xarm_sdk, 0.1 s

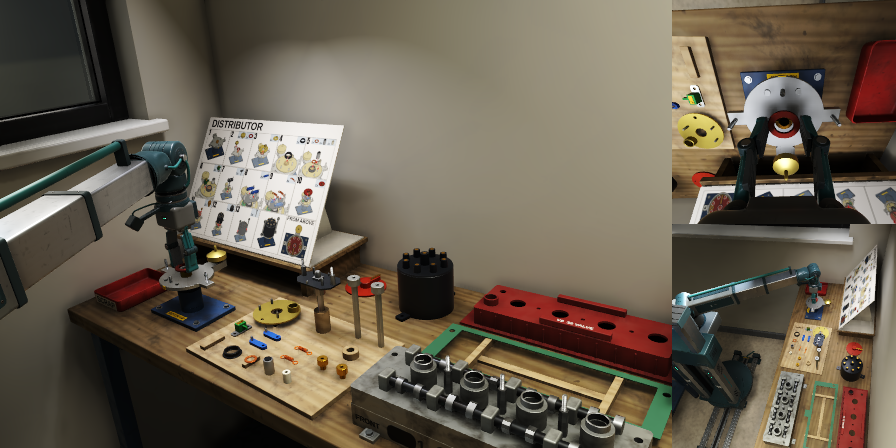R 382 -703 120, 1 0 -100, 100 1 1, 41. Base. Camera -609 -66 587, 62 -71 -34, -77 -63 -8
arm.set_servo_cartesian([382.3, -702.6, 119.6, 179.6, -0.1, 90.3])
arm.set_gripper_position(359)
base.move(0.0, 0.0, 0.0)

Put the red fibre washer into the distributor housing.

arm.set_servo_cartesian([382.3, -702.6, 118.2, 179.6, -0.1, 90.3])
arm.set_gripper_position(283)
